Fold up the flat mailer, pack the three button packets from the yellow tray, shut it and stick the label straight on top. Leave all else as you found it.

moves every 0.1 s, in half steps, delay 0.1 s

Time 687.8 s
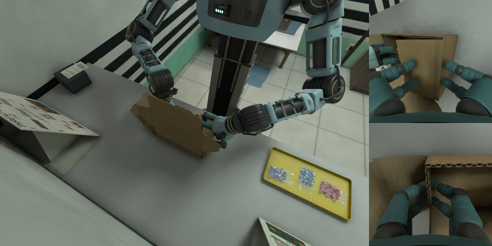C555 R480654365497600495587500451000t518493630i519506630m481507628r481493627e453599438 L521643343455586526574552458043t519529613i519470614m481471613r481529613e615604361

L499524503471500452500m500503497
L503524501471498452500t500501500i500503497m500503497r500501500
L504526498472500454500i500503498m500503498r500502502
L505528497476500452500t500501501i500503498m500503498
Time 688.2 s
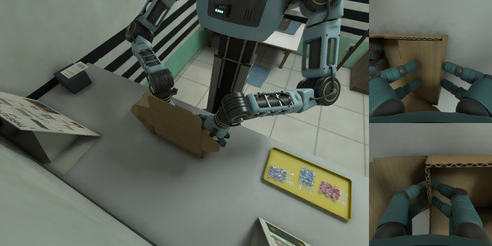C555 R480654365497600495587500451000t518493630i519506630m481507628r481493627e453599438 L522647342476596514584528453037t519527611i519474611m481474610r481527611e609602358

L505530497480500454500i500501500m500504499r500501501
L508532498487500464500t500496498i500505498m500504498r500494497
L508532498495500473500m500503499
L510532497502500483500m500503499r500494497
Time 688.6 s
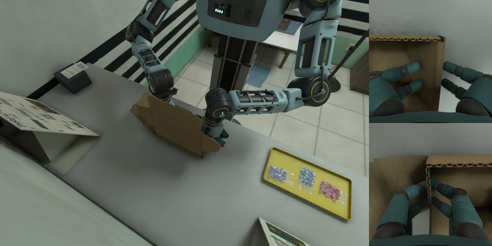C555 R480654365497600495587500451000t518493630i519506630m481507628r481493627e453599438 L523651342498600504587504451033t519525611i519477609m481478608r481526612e600601356

L510530497506500490500t500498499i500503499m500503500r500496498
L510528497508500493500t500496498i500505499m500505500r500496497
L510526497507500496500m500505500
L510522497505500497500i500504499r500497498
